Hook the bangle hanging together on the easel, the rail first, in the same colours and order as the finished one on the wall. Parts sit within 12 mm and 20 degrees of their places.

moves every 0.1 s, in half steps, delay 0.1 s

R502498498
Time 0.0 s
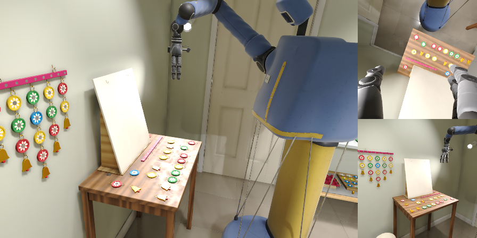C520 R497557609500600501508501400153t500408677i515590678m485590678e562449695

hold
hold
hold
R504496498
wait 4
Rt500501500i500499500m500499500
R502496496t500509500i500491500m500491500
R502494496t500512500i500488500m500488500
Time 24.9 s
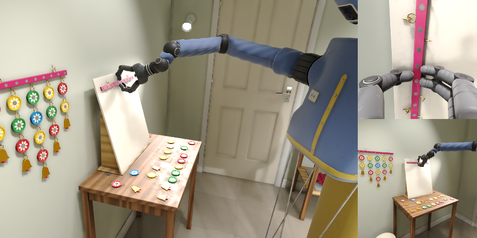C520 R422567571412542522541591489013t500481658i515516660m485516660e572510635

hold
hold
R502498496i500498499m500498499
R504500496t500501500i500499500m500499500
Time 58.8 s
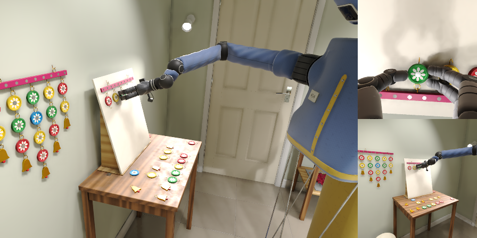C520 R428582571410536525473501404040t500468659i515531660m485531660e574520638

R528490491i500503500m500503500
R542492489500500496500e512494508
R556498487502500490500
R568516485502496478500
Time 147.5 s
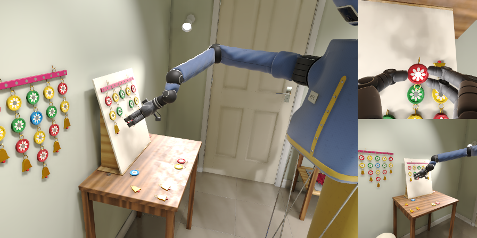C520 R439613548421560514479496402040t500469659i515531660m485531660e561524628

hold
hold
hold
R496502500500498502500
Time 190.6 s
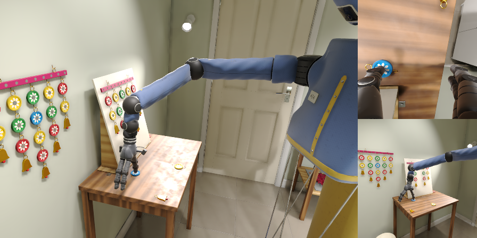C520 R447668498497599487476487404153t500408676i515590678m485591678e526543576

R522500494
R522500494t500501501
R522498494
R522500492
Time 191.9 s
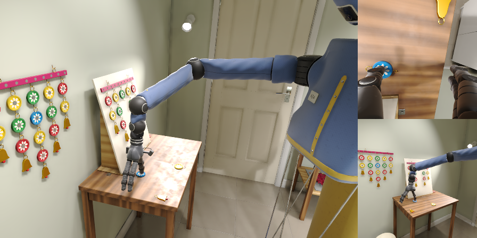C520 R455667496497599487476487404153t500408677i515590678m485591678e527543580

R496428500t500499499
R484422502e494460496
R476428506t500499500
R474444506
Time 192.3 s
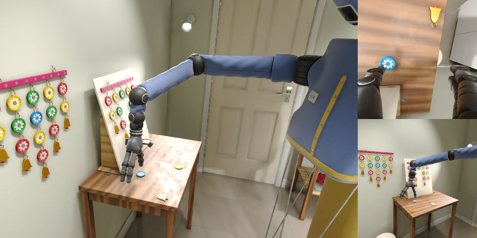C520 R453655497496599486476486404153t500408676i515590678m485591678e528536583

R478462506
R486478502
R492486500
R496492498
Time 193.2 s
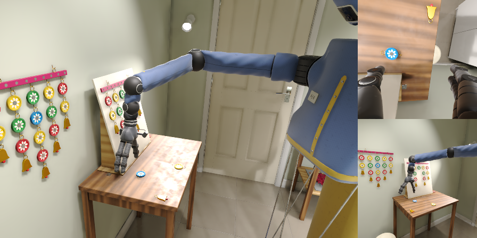C520 R447645499497599486475486404153t500408677i515590678m485591678e527531581

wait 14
Rt500508500i500491500m500491500
Rt500512500i500488500m500487500
Rt500511500i500488500m500488500
Rt500509500i500489500m500489500
Rt500507500i500489500m500489500
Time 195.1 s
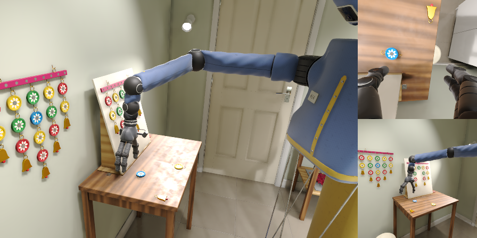C520 R447645499497599486475486404137t500419677i515579678m485578678e527531581

Rt500506500i500489500m500489500
Rt500506499i500489500m500489500
Rt500507499i500489500m500489500
Rt500507500i500489500m500488500
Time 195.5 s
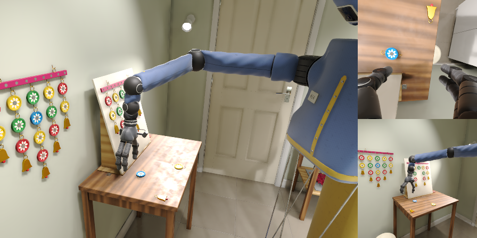C520 R447645499497599486475486404115t500428677i515565678m485565678e527531581

Rt500508500i500488500m500488500
Rt500509500i500488500m500488500
Rt500509500i500488495m500488494
Rt500509500i500488489m500488489
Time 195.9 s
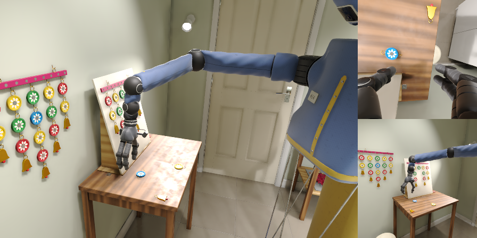C520 R447645499497599486475486404091t500437677i515551678m485551678e527531581

Rt500509500i500487483m500487483
Rt500509499i500496492m500496492
Rt500511493i500497493m500497493
Rt500512488i500499497m500499497
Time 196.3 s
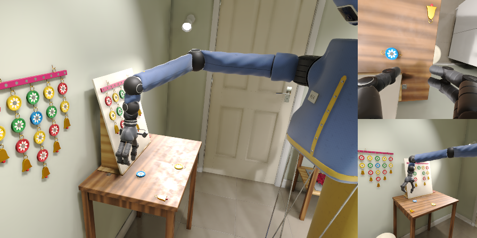C520 R447645499497599486475486404065t500449677i515536664m485535663e527531581

Rt500512484
Rt500510494i500496498m500497498
Rt500499500i500500499m500500499
Rt500500498
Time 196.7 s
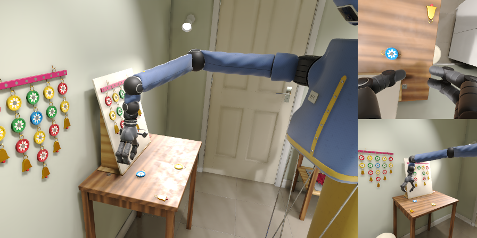C520 R447645499497599486475486404047t500464662i515534660m485534660e527531581

Rt500502498i500498499m500498499
Rt500508498i500493498m500494498
Rt500500498i500500501m500501501
Rt500498497i500503501
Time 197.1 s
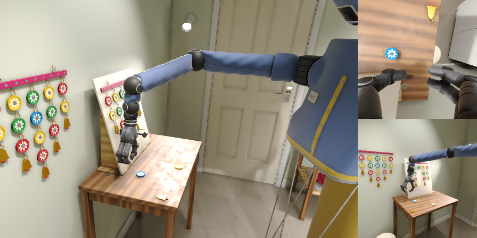C520 R447645499497599486475486404043t500466661i515531659m485531659e527531581

hold
hold
R510494498500506500500
R522488496502512498500
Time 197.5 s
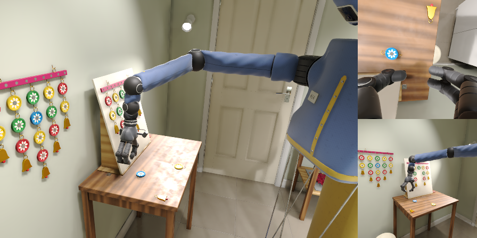C520 R447645499497599486475486404047t500465658i515534660m485534660e527531581

R540482493502524496500
R554480493502536494500
R566484499502548492500e510490526
R572492507504558492500e512478526
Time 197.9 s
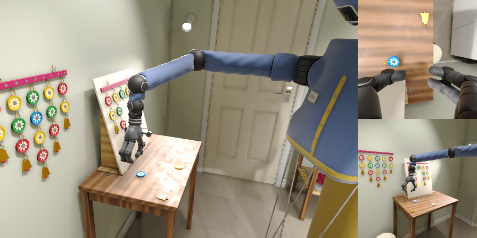C520 R455643498497599488459488410047t500464658i515534660m485534660e529531585

R566502513504562492500e513494528
R558514523504564490500e512500526
R545526529504564490500
R535536535504562492500e510512520
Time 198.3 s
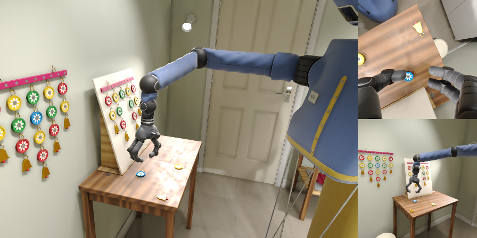C520 R468643501497600491423492436047t500464658i515534660m485534660e532528591

R519542538504562494500e508522516
R503542538504562496500e504530510
R489552538504562494500e502544502
R475550536504562496500e498542494
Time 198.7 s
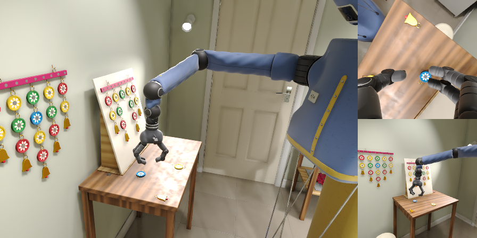C520 R472653509499600495402498478047t500464658i515534660m485534660e534532595

R463548533504558498500e494538486
R458540525504548498500
R460526517504536500500
R470516509504526502500
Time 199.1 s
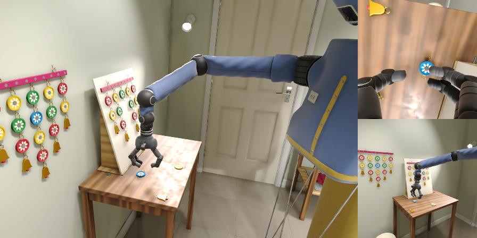C520 R465663517501600498402501520047t500464658i515534660m485534660e533540592

R482508504502516502500
R490502502
R496500500500502500500
R500500498502502500500
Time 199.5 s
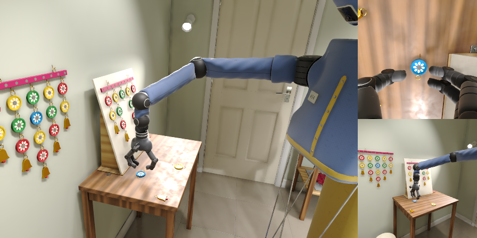C520 R460666519500600499406501533047t500464658i515534660m485534660e532543590

R500498498
hold
hold
hold
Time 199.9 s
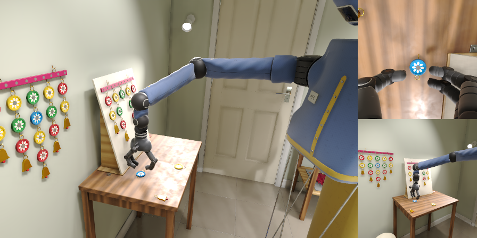C520 R460667519500600500406501534047t500464658i515534660m485534660e531543589

R502506498t500498503i500502503m500502503
R500518496
R500530496
R502534498
R502530500
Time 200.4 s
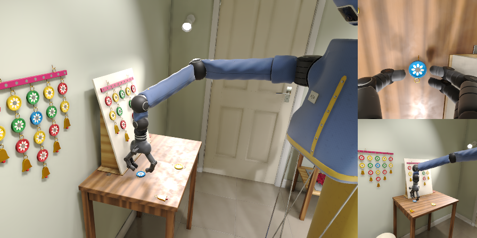C520 R459671518501600500406501534051t500462661i515536663m485536663e531545588

R502522498t500502497i500498497m500498497e500510494
R502514498t500503498i500499500m500499500
R502506498t500501498i500498498m500498498
Rt500502499i500499500m500499500
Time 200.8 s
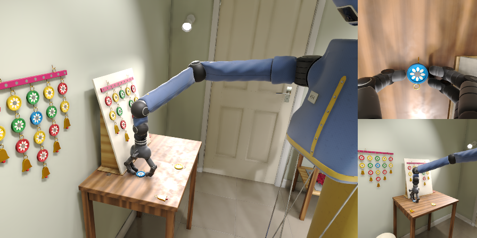C520 R459676518500600500406500534048t500464659i515535661m485535661e531547586

Rt500504499i500497500m500498500
Rt500507498i500495499m500495499
Rt500512496i500489496m500489496
Rt500509497i500491496m500491496
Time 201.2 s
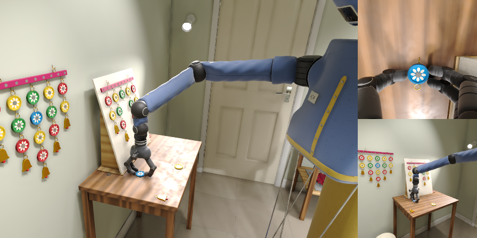C520 R459677518500600500406500534042t500468658i515533661m485533661e531548586

Rt500508498i500492497m500493497
Rm500492497
Rt500509497i500491497
Rm500491497
R504498498
R504486500t500510497i500490497
R504470502500500502500
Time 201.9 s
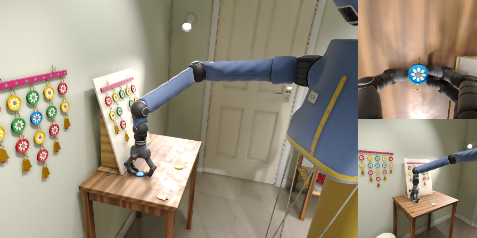C520 R459677518501600500406501534040t500469658i515532660m485531660e531548586

R502450508500496504500t500512495i500489496m500490496
R500434516502490506500
R500420524504478512500t500514494i500488496m500490496
R501412534506466518500t500513494i500489496e523442548
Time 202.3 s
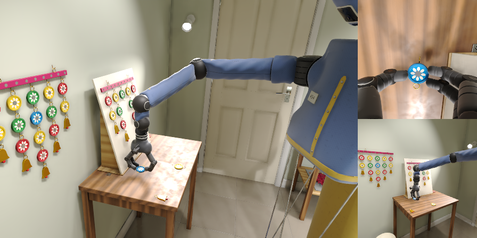C520 R459668520498600500405498530040t500469659i515531660m485530660e532543591

R501400544510456524500m500491497e533430559
R499394550514448526500
R499396554520446526500t500512494i500490496m500492497
R495398554522446526500t500512495
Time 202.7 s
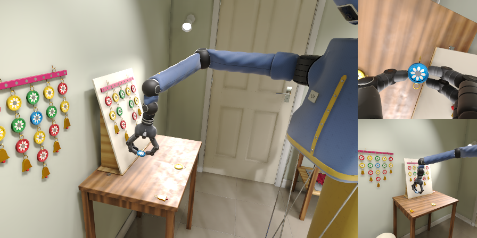C520 R458648529481598504402481499040t500469659i515531660m485530660e540529604

R493404552524448526500e549450557
R493408554526450526500i500490497e549454553
R491412554530450525500e551460551
R489414554534452523500e551470549
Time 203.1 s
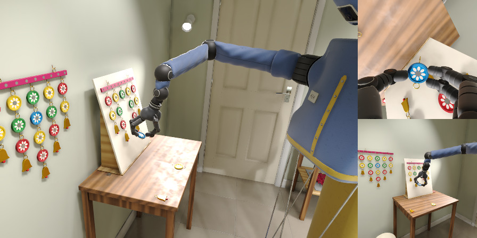C520 R456627542460591510416467457040t500469659i515531660m485530660e551517617

R485418552536454523500t500511495e551478547
R481420552538454523500e551480545
R479428554542456523500e551486543
R475432552544460523500e551490541
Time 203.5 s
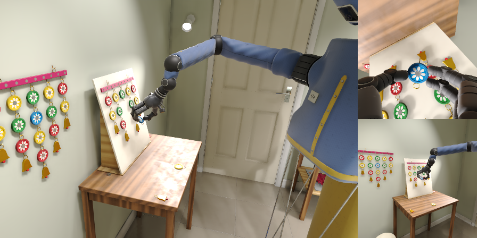C520 R452610554441579515443471423040t500469659i515531661m485530660e562511627

R471444547542464521500
R467452541538470517500i500491497m500493498
R469472531528478513500
R470484519518486510500
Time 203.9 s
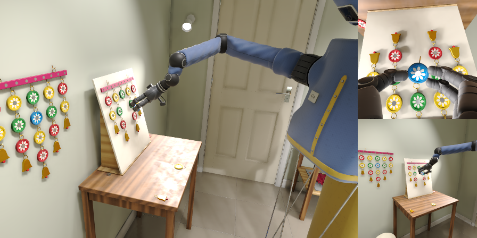C520 R445597565426565519469492405040t500469659i515531661m485530660e571509634

R478494510510494506500
R486496504
R494498500
hold
